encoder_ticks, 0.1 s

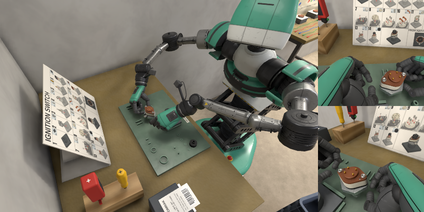R joints 79 55 -65 97 91 -44 32, 613 -114 28, -13 61 -78, 97 23 1, 1, tips 18 35 107, 19 58 108, 6 44 74, -10 40 66, -21 39 59. L joints 123 35 -111 111 48 -46 125, 598 -30 63, 14 -60 -79, -98 -22 0, 1, tips 18 -35 107, 19 -58 107, 6 -44 74, -10 -40 66, -21 -39 59. Torso joints 128. Base. Camera 853 442 745, -33 -58 -74, -87 49 0
2948,2678,1313,3156,3085,1545,2410,1,18,35,107,19,58,108,6,44,74,-10,40,66,-21,39,59,3445,2449,780,3306,2594,1527,3467,1,18,-35,107,19,-58,107,6,-44,74,-10,-40,66,-21,-39,59,128,0,0,2048

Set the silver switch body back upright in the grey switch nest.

2948,2677,1311,3161,3079,1547,2418,0,18,36,107,19,57,108,6,44,74,-10,40,67,-21,39,59,3412,2437,779,3291,2553,1526,3489,1,18,-36,106,19,-58,107,6,-44,74,-10,-40,65,-21,-39,59,128,0,0,2048
